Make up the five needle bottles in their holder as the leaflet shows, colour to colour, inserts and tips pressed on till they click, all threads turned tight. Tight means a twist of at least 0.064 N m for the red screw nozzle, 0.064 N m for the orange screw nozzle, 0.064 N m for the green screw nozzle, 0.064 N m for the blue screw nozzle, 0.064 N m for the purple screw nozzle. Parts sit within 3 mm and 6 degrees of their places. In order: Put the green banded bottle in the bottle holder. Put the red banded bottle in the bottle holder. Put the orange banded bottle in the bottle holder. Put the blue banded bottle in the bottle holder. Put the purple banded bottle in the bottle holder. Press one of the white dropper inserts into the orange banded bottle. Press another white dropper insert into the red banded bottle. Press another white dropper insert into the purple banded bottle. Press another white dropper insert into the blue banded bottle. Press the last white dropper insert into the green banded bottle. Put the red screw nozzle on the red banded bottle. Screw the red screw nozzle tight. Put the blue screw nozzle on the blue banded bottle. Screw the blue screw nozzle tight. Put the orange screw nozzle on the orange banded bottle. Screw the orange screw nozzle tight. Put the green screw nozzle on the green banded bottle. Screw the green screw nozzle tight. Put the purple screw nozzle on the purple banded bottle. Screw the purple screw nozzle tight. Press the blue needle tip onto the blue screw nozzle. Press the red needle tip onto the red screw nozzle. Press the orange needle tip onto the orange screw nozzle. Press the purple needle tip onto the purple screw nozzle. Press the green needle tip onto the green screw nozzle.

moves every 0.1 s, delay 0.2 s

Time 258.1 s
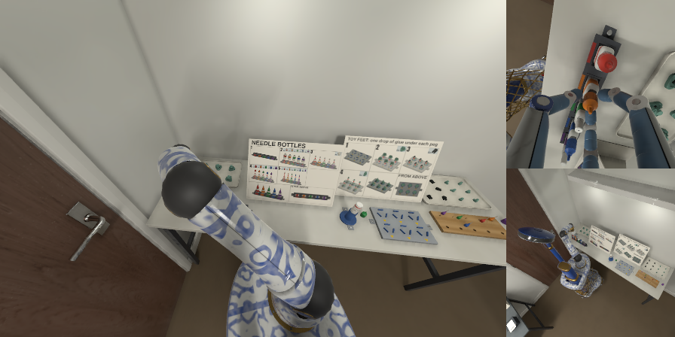C547 R439654358500600501519499598028t500478647i518511646m481511647e474556295

R500499500500446501500e508496508
R500499500500447501500
R500500500500447500500
R501500500500446500500
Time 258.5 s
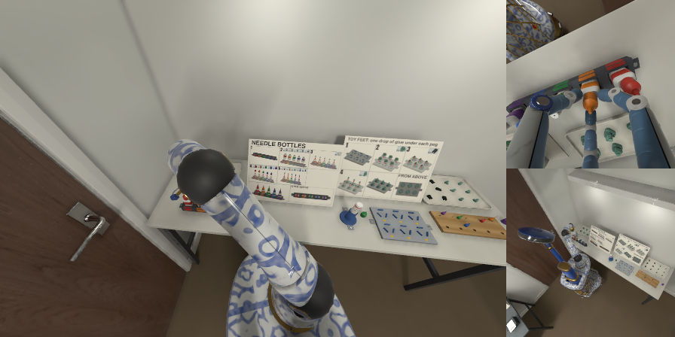C547 R439654358500600501439499579028t500478647i518511646m481511647e479554300

R501499500499446501500
R500499500499446501500
R500499500500447501500
R500500500500447501500e508499507
